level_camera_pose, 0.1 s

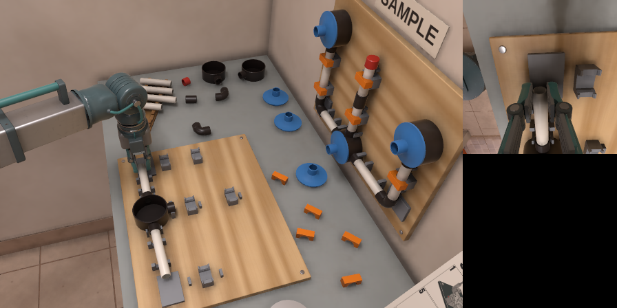R -221 769 700, -1 100 1, 96 0 28, 18. Base. Camera 1662, 1 72 69, 100 -1 0
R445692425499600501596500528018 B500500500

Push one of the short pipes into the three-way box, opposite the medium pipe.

R446692422500600500596500528009
